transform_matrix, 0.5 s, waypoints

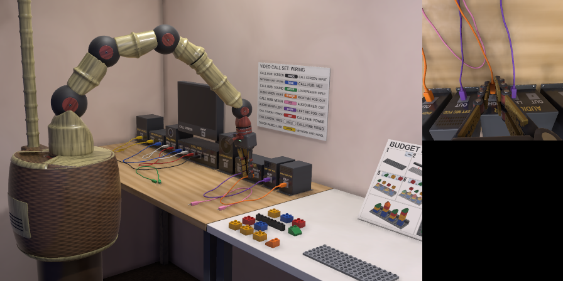R 684 -281 854, 16 0 -99, 8 100 1, 13. Base. Camera -852 -1718 1451, 66 72 -21, 74 -68 0
matrix: -0.984 0.082 0.156 0.684 0.083 0.997 -0.004 -0.281 -0.156 0.009 -0.988 0.854; gripper: 0.013
base: 0.000 0.000 0.000

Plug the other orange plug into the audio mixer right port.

matrix: -0.983 0.083 0.162 0.707 0.083 0.996 -0.007 -0.284 -0.162 0.007 -0.987 0.854; gripper: 0.000
